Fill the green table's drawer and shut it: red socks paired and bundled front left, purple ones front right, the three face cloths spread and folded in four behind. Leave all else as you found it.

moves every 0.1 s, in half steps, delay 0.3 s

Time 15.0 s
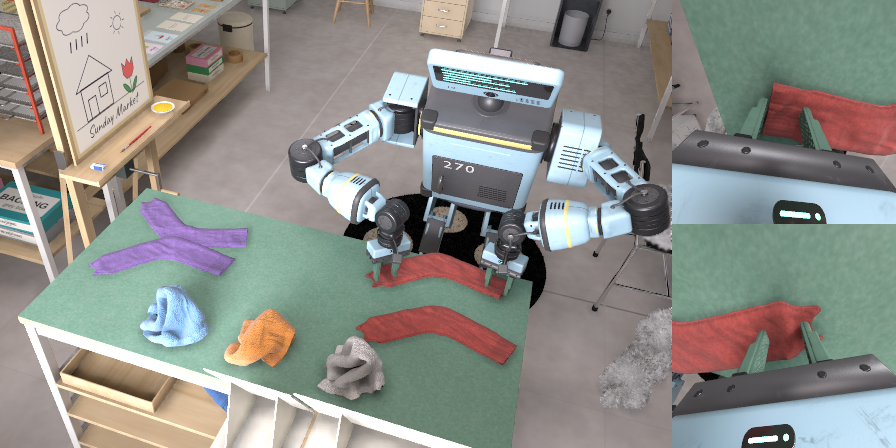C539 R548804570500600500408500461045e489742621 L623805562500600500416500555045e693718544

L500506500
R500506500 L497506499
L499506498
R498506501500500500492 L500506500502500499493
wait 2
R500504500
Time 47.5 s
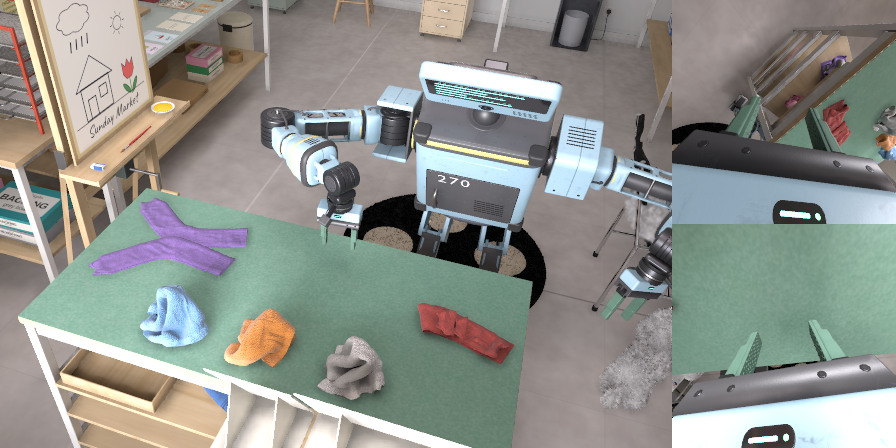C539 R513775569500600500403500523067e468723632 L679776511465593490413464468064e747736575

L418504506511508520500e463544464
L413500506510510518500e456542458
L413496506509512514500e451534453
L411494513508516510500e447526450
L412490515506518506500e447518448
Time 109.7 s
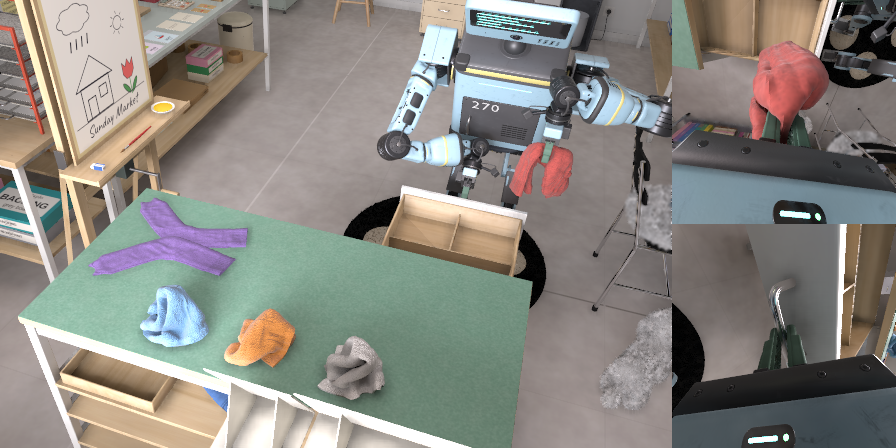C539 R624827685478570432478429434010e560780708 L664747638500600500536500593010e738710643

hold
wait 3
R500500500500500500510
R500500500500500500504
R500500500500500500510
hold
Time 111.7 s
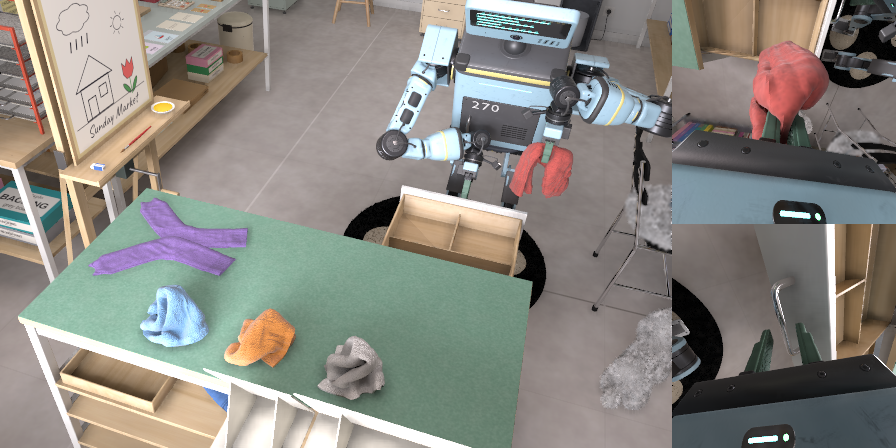C539 R625822690482581444471441424033e558780709 L664747638500600500536500593010e738710643

R494456500529508486500e479456480
R492458501527508487500e473454481
R486462496522508489500e470452485 L498504501
R479464488513510489503e463446489 L496508501
R462466474508512491500e449432498 L492518501
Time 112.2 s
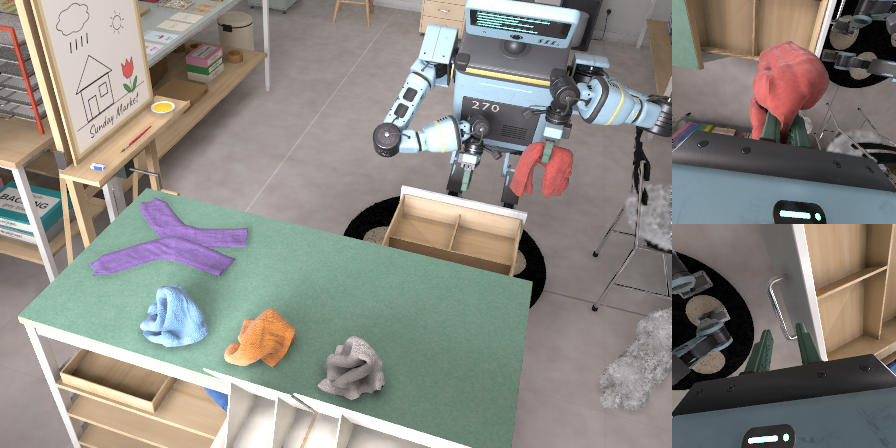C539 R625811691490594466461465415033e553772706 L664747638500600500536500593010e738709643

R446466465504510494500e439432514 L487528500
R434468458503510495500e436448536 L483538499
R426470459500512494500e436462550 L482544502
R424474466500512494500e440468555 L480544502
R427478476502512493503e447472557 L480544502
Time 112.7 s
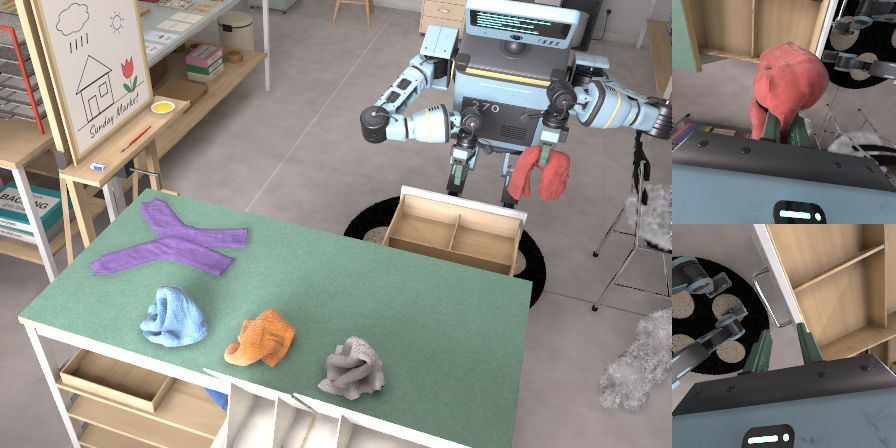C539 R616800686497598481450482415036e541756705 L662751638500600500536500593010e737711642

R433480488500512494500e452474560 L482542502
R437482500498510494500 L482540502500498500500
R437484508498508494500 L480538504
R436486510498510494500 L480538504500498500500
R432488512496510495500 L480540504501496502500
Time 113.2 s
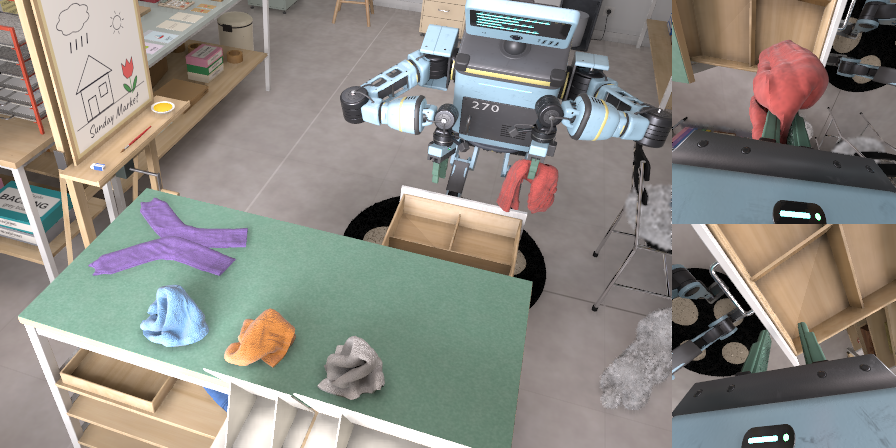C539 R597793678501598482441486420039e525747720 L658762639500600500536500593010e733717641

R430488512496510493504 L480540504
R427488515498510492500 L480542504500498500500
R426490518498510494500 L478542505
R422492519498510494500 L477542506500496500500
R425494520498510492500 L478540505
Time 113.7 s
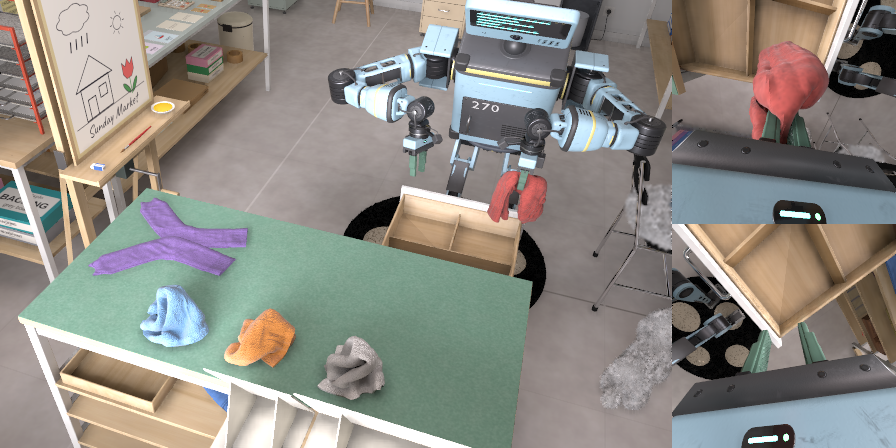C539 R577789680505598479432488427042e515741742 L652774640500600500534500594010e728723639

R437498519496508495500 L482536504e485512499
R456498512497504497500 L488524502498498501500
R477500507499502498500 L492512501
R492500502
L500500500
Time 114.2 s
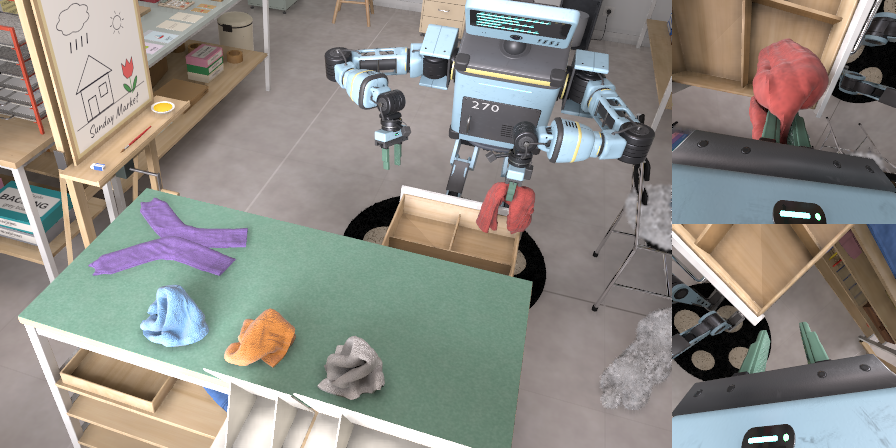C539 R558787685509597477426491433043e511733765 L647785641500600500532499595010e722728638

hold
hold
hold
hold
hold
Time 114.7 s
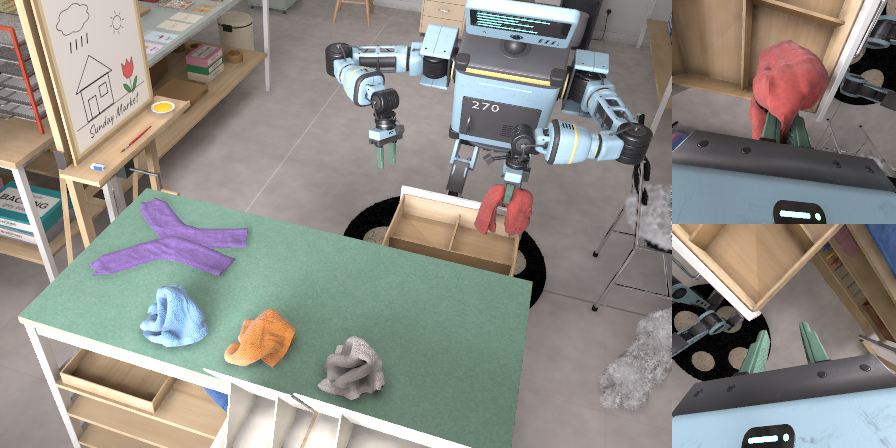C539 R553787686510597476425491434043e511731768 L645787642500600500531500595010e721729638

hold
hold
L496504501501500496500
L492508502499500490500
L487514504495500485500
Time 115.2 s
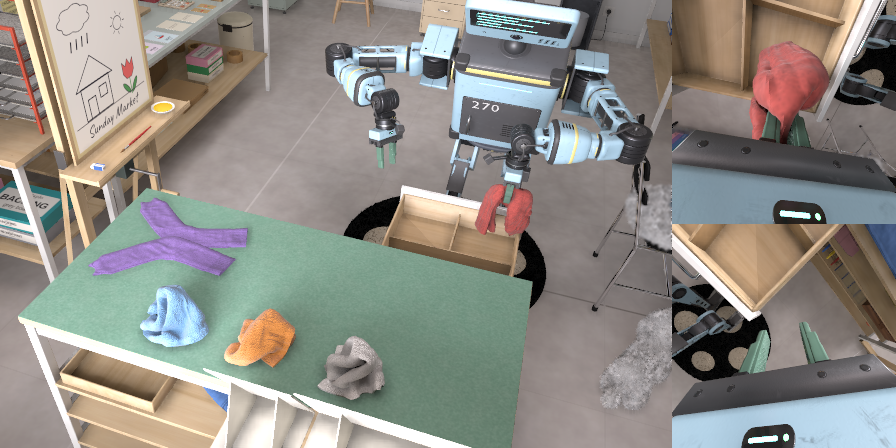C539 R554787686510597476425491434043e511731768 L645787642500600500531500595010e721729638

L483518506492500482500
L484522507493500479500
L487522506493500479500
L489526504493500479500
L490528503493500479500
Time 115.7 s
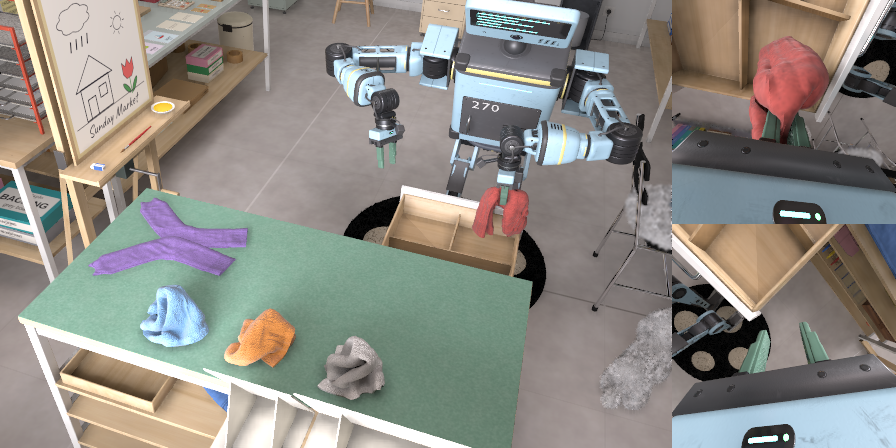C539 R554787686510597476425491434043e511731768 L643790642511599497531500595010e713729638

L490530503493500479500
L492532502494500481500
L492534502492498482500
L493534504491498480500e444500516
L489532506494500483500e442490517
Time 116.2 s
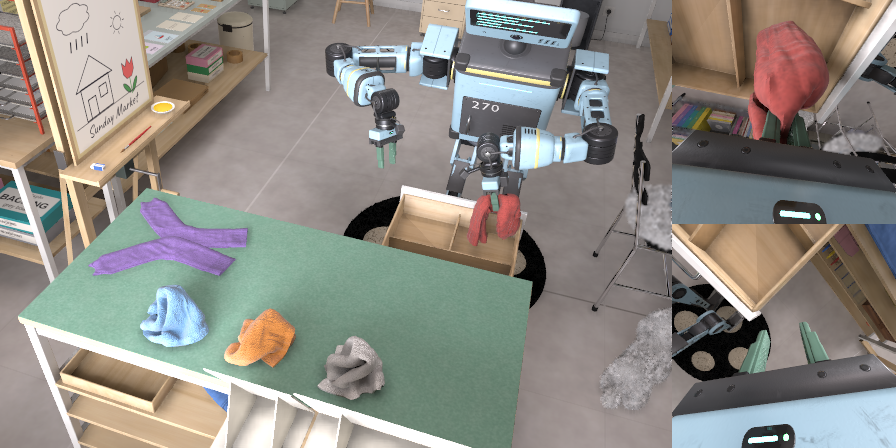C539 R554787686510597476425491434043e511731768 L640798643531595490532499595010e697731640

L487530504496500487500e453502517
R500500500 L485532505497500490500e461518517
L485532505498500492500e466522517
L484532507498500492500
L482530508498500492500
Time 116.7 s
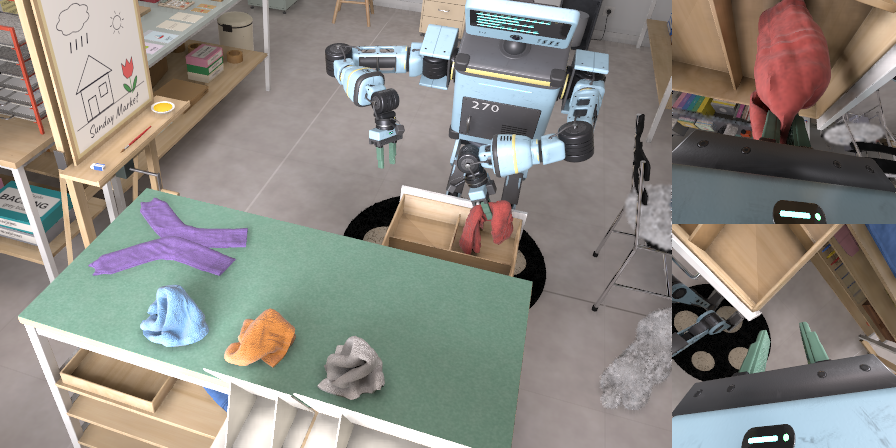C539 R553787686510597476425491434043e511731768 L637807644546587485531500595010e683732644

L485526505498500494500
L489518504499500496500
hold
hold
L500500500
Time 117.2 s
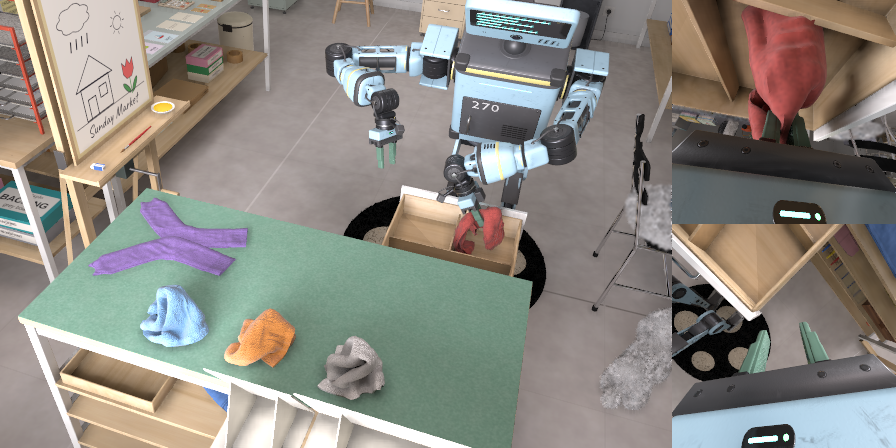C539 R553787686510597476425491434043e511731768 L633815646552584483531499595010e674739650

hold
hold
hold
hold
hold
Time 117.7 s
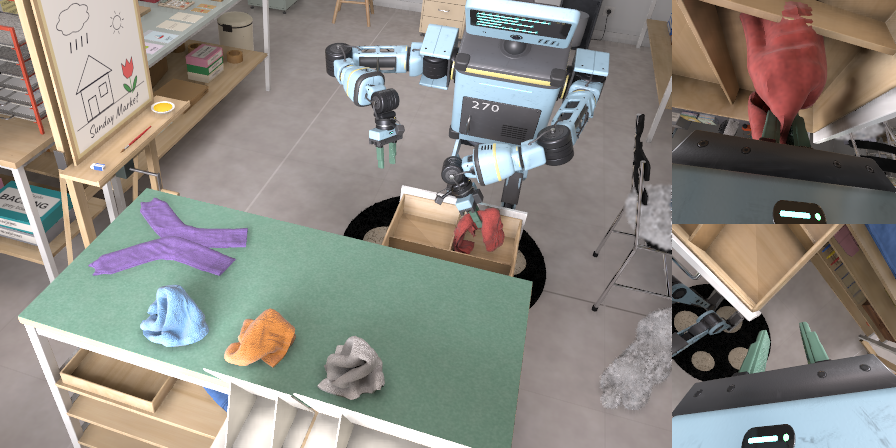C539 R554787686510597476425491434043e511731768 L632816646553583483531500595010e673740650

hold
L492500502501500504500
L487498504502500508500
L481498506504500511500
L478498505505500515500
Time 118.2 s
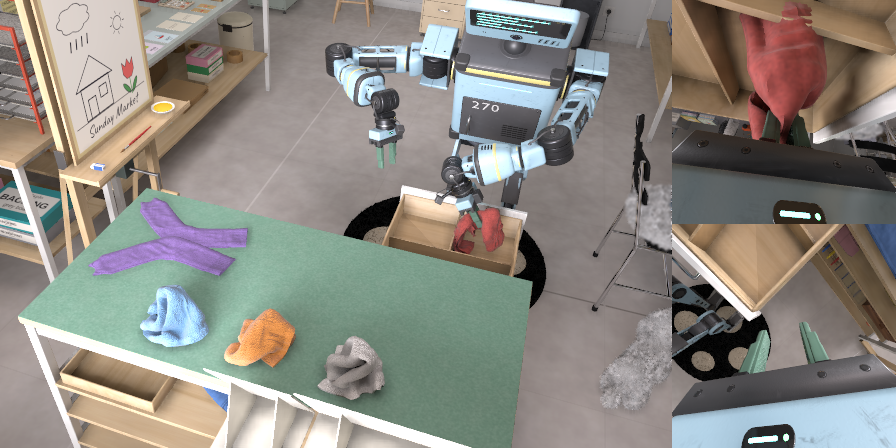C539 R554787686510597476425491434043e511731768 L632816646553583483531500595010e673740650

L480500504506500517500
L486502502506500517500
L492504502506500517500
L498506501506500517500
L504512499506500517500
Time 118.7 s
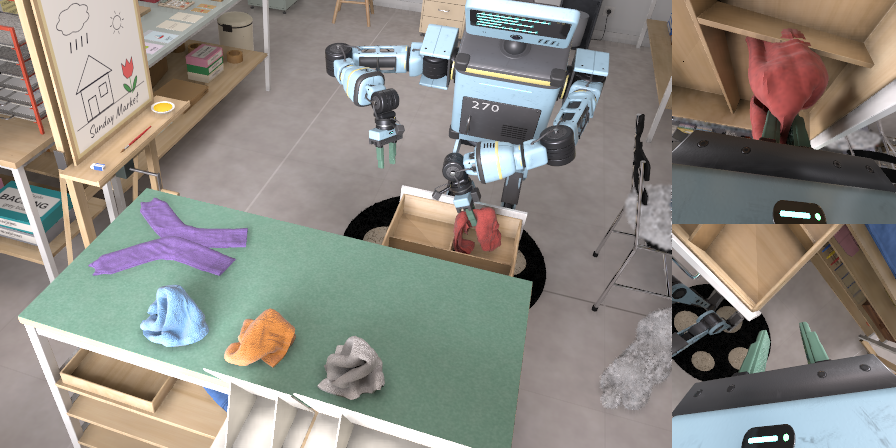C539 R553787686510597476425491434043e511731768 L627816647543589486531500595010e675739649

L510518497507500516500e537502484
L511520494507500516500
L513516494505500515500
L515514495504500513500
L517512494504498511500
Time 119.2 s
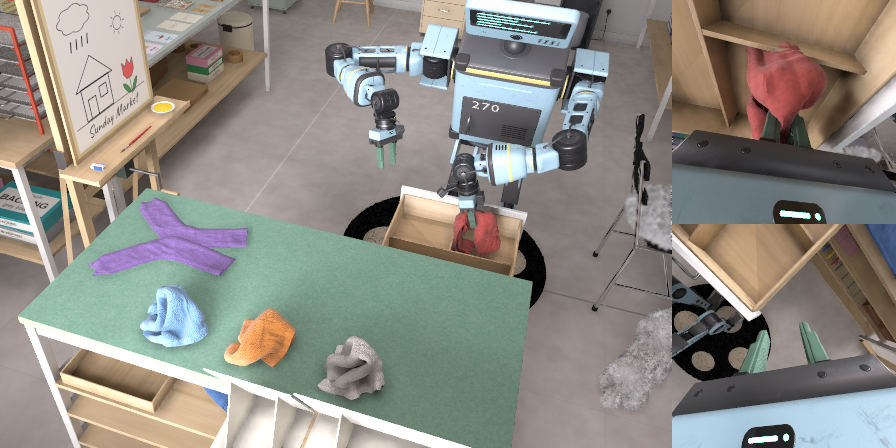C539 R554787686510597476425491434043e511731768 L627819648528596491532500595010e683740645

L519512494504498511500
L520510491503500510500
L523510493503500510500
L523512493503500510500
L522512491503500510500
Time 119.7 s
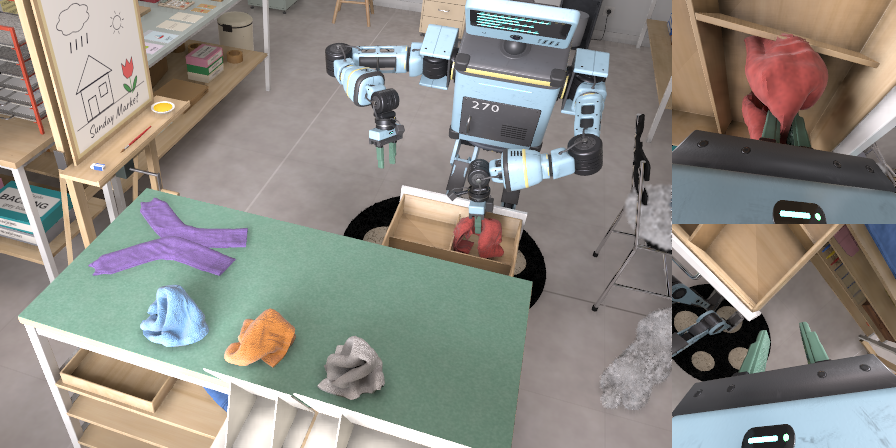C539 R554787686510597476425491434043e511731768 L631823646515599495531500595010e695742642

L521512493503500510500
L519514494503500510500
L517514494503500510500
L515510495504500507500
L511508496
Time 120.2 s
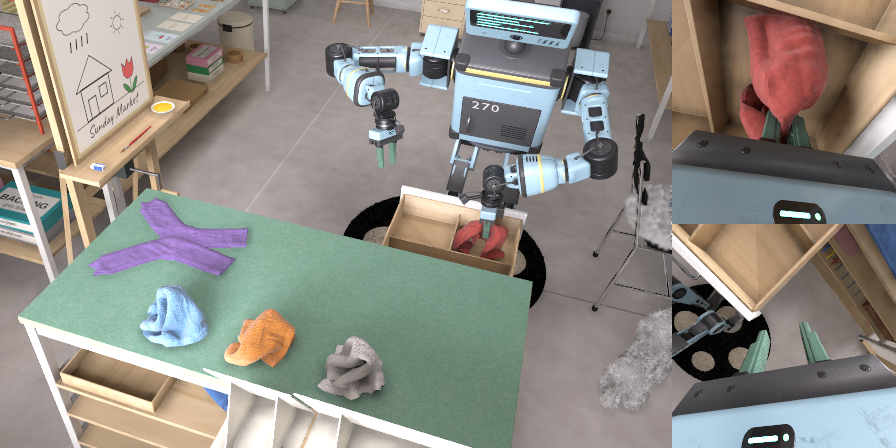C539 R554787686510597476425491434043e511731768 L638826644506600498531500595010e706744641

L504506499501500502500
hold
L500500500
hold
hold
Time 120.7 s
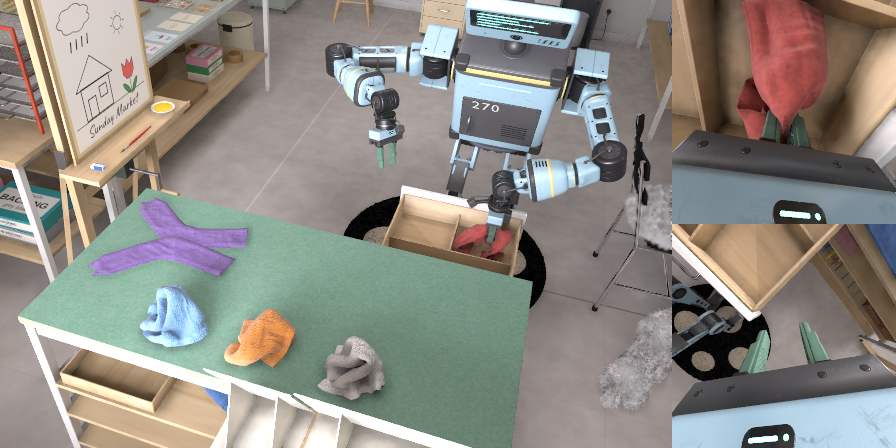C539 R554787686510597476425491434043e511731768 L641829643501600500531499595010e712746641

hold
L500502500
hold
L500504500
hold
L500504500
hold
L500502500
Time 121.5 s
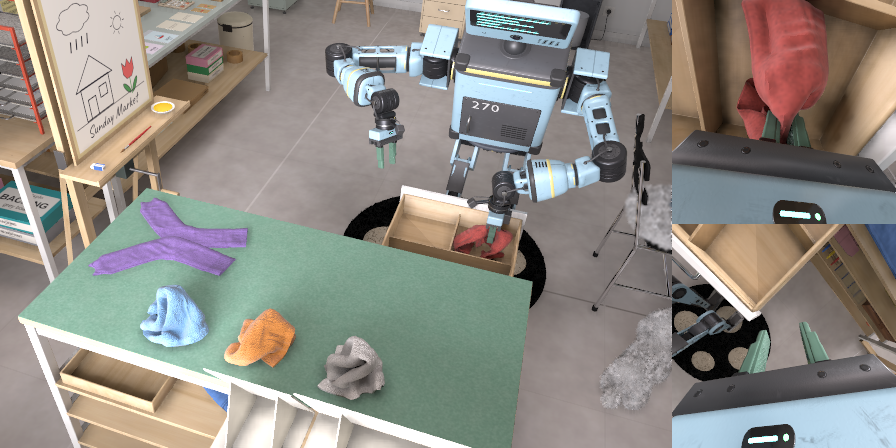C539 R554787686510597476425491434043e511731768 L641829643500600500531500595010e712746641

L500502500
L500504500
hold
L500502500
L500502500
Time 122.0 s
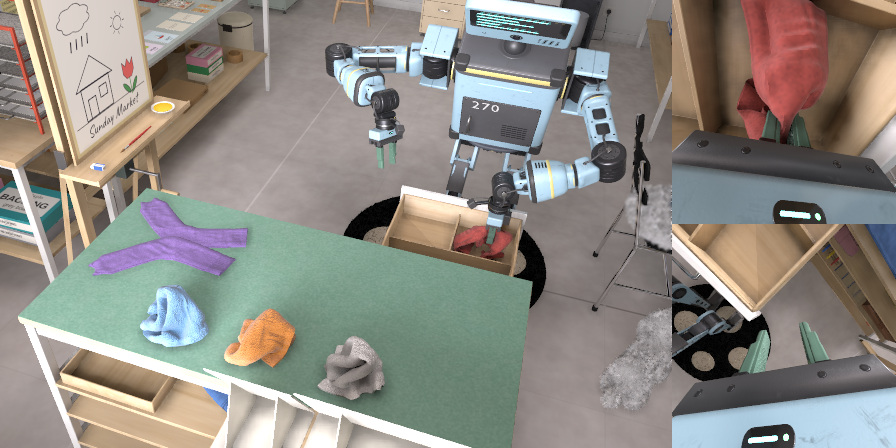C539 R554787686510597476425491434043e511731768 L641830643500600500531500595010e712747641

L500504500
hold
L500502500
L492502502
L487504504
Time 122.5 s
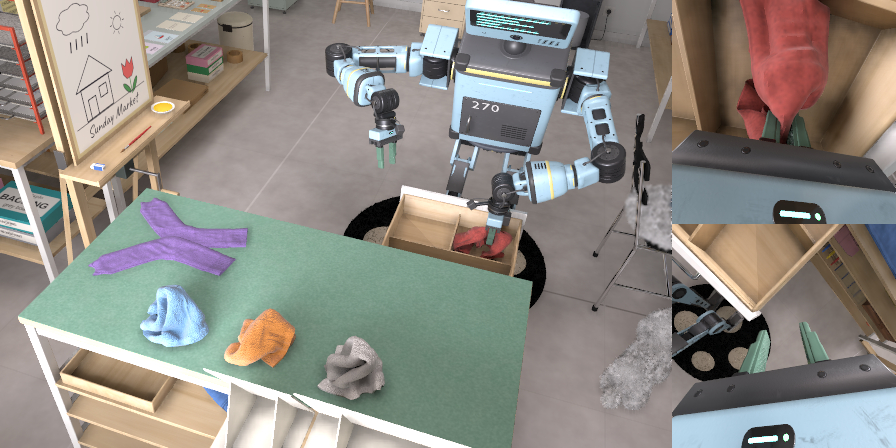C539 R554787686510597476425491434043e511731768 L641831643500600500531500595010e712747641

L483504506
L483502506
L483502506
L483502506
L483502506
